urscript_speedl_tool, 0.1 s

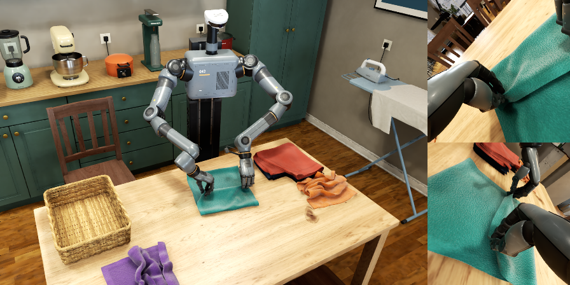R -7 1125 1367, -1 100 0, 98 1 19, 1, tips 16 35 124, 24 52 125, 6 54 127, -13 47 121. L 189 1122 1414, 0 100 -1, -23 1 97, 0, tips 17 -44 122, 25 -58 122, 6 -53 127, -13 -51 121. Base. Camera 1915, 2 53 85, 100 -3 0

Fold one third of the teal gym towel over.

speedl(in_tool([-0.011, -0.003, 0.023, 0.00, 0.00, 0.00]), a=5) # right
rq_move(255) # right
set_thumb([0.000, 0.000, 0.000]) # right
set_index([0.000, 0.000, 0.000]) # right
set_middle([0.000, 0.000, 0.000]) # right
set_ring([0.000, 0.000, 0.000]) # right
speedl(in_tool([-0.008, -0.012, 0.023, 0.00, 0.00, 0.00]), a=5) # left
rq_move(255) # left
set_thumb([0.000, 0.000, 0.000]) # left
set_index([0.000, 0.000, 0.000]) # left
set_middle([0.000, 0.000, 0.000]) # left
set_ring([0.000, 0.000, 0.000]) # left
set_base([0.000, 0.000, 0.00])
